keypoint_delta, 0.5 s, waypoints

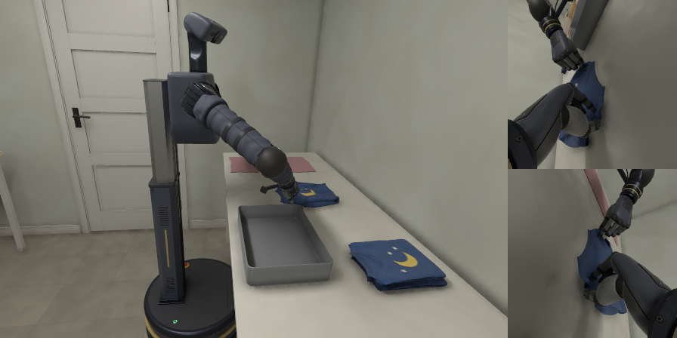R 203 575 1121, 42 90 12, -5 -11 99, 5, tips 14 30 125, 16 57 126, 6 43 74, -10 40 66, -21 39 59. L 172 575 1315, 44 90 -1, -19 10 98, 6, tips 14 -31 124, 16 -59 126, 7 -44 74, -10 -40 66, -21 -39 59. Base. Camera 592, 1 35 94, 100 -4 0

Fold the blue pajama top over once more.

R500500505500499505501500495t500510499i501491499m500500500r500500500l499500500 L501501495501499494499501505t502491500i501510499m500500500r500500500l500500500 B500500500
